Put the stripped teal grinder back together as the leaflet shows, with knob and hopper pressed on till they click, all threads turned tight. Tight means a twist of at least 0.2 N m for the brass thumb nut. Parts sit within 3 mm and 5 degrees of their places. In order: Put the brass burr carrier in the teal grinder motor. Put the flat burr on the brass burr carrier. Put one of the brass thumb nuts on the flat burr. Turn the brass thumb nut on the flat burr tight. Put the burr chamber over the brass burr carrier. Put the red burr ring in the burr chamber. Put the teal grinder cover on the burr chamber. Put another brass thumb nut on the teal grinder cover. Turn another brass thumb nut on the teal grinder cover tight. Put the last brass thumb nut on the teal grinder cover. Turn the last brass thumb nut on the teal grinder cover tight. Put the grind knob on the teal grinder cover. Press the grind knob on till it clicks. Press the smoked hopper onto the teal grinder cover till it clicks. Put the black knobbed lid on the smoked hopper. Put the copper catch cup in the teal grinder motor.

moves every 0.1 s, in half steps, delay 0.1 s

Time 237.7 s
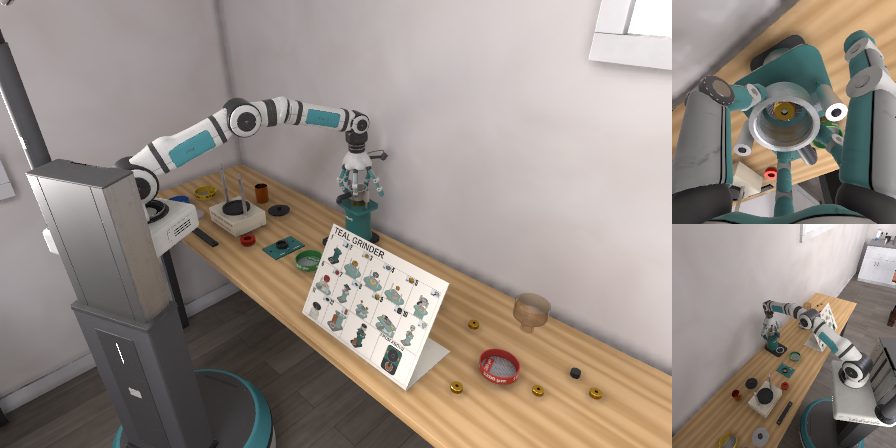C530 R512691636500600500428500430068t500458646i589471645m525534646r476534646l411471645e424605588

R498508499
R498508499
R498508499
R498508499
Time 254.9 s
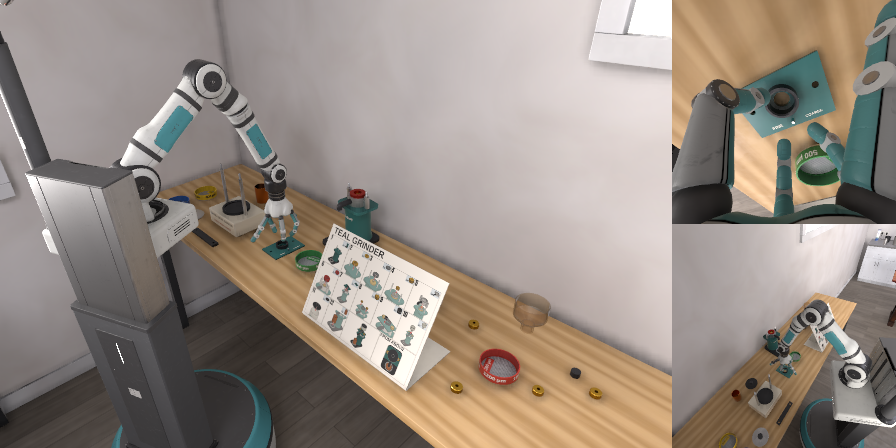C530 R439730625500600500577500436057t500463647i609465632m522530647r479530647l390465632e402577593

hold
hold
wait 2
R501500498
hold
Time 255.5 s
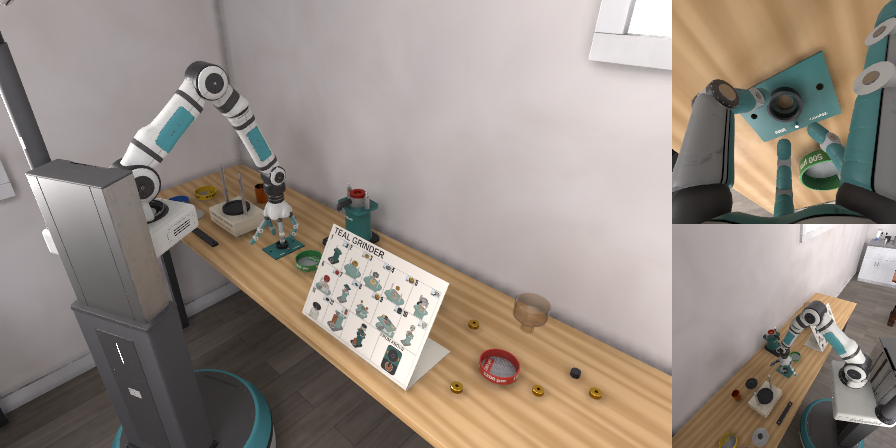C530 R438731625500600500576500435057t500463647i609465632m522530647r479530647l390465632e402579594

hold
R501498498
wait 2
R498518499500502500500
R498536499
R499542497
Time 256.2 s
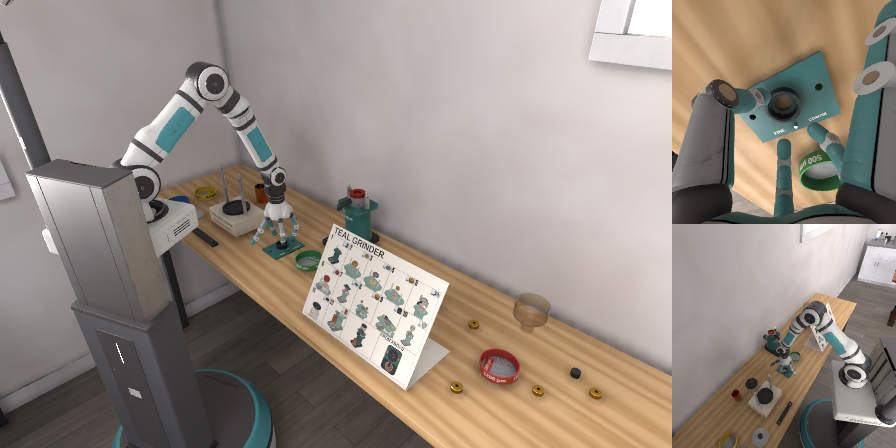C530 R438733625501600500576500435057t500463647i609465632m522530647r479530647l390465632e403580594

R501532498
R501518498
hold
hold
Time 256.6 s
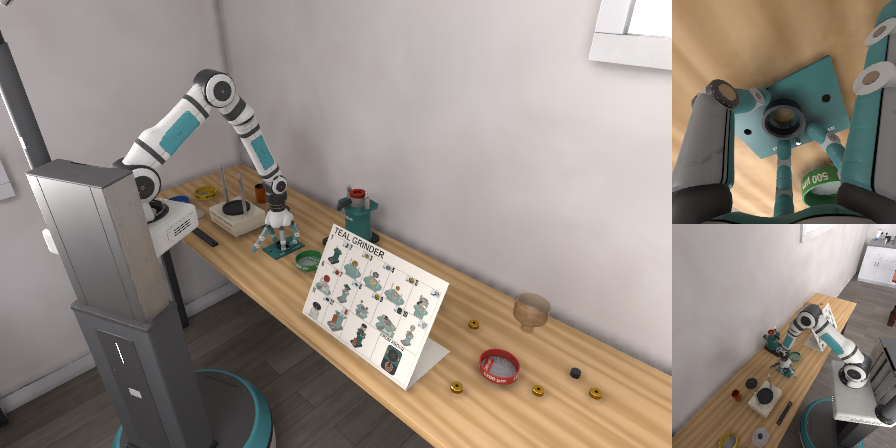C530 R439740625500600500575500434057t500463647i609465632m521530647r478530647l390465632e406585597

Rt500502500m499498500r501498500l497499497
Rt500505500m497495500r503495500
Rt500505500m497495500
Rt500505500m496495500r504495500
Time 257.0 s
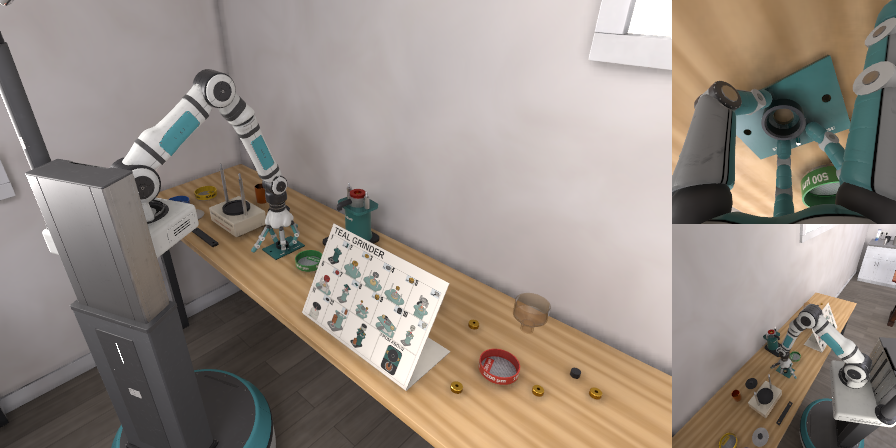C530 R438740625500600500575500434051t500467647i609465632m520527647r480527647l390465632e406585597

Rt500505500m497496500r503496500
Rt500505498m497496498r503496498
Rt500512494i501500499m493491495r507491495l500499500
Rt500520489i497501502m489485491r511486491l503501502
R498496499t500520489i495501504m489485491r511485491l506502505
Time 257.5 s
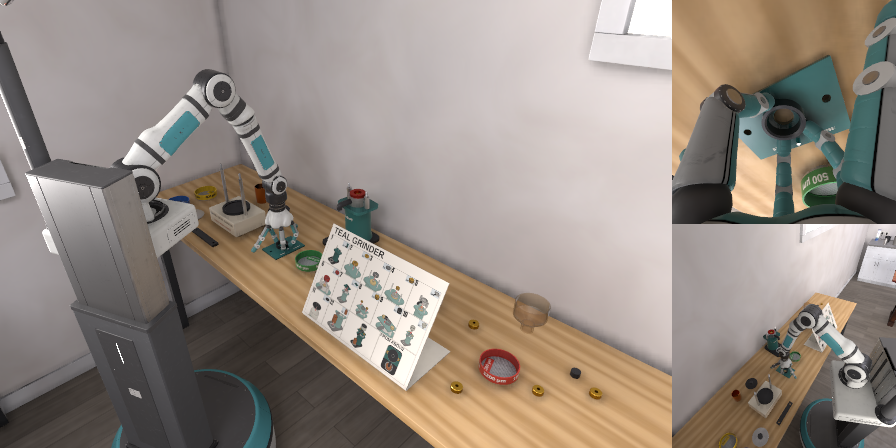C530 R438740625500600500575500434043t500470646i609465633m517524647r483524646l390465632e406585597

R498482499502502501500i495501504l506502505
R503464499500506500500t500519491i497501502l506502505
R513450499500516500500i498501501l506502504
R521442502500524500500l503501502
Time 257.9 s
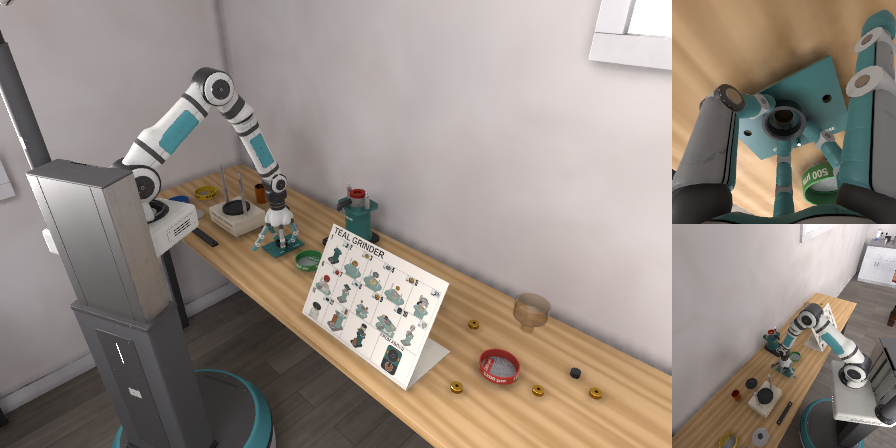C530 R439737625500600500574500433042t500471645i602467639m517524646r483523646l396466637e405583595

R531432504500532500500i496501502l502500501
R537426505500536500500i494502504l504501502
R540426503500536500500
R540428502500536500500i495502503m489485491l504502502
